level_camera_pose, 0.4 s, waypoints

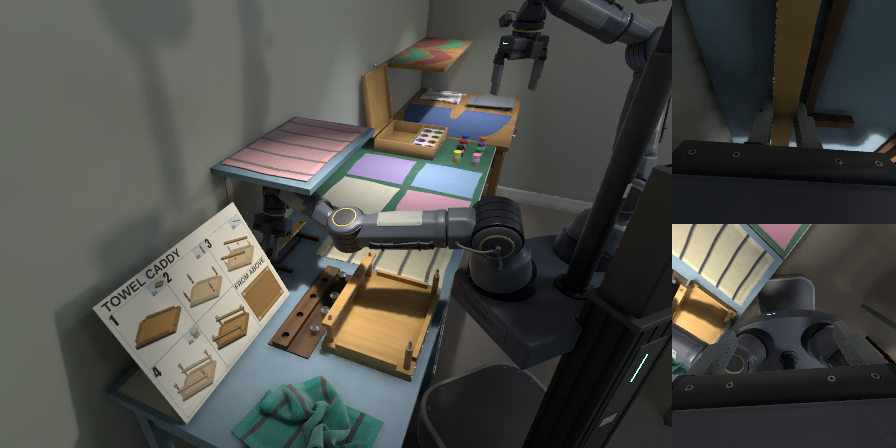R 451 277 1069, 0 100 0, 93 0 38, 110. L -203 769 1023, -13 95 -28, 91 1 -41, 23. Base. Camera 794, 0 54 84, 100 0 0
R613569517500600500593500538110 L449692506487595472591501459023 B500500500

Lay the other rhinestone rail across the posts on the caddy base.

L483684490460590485586532461001
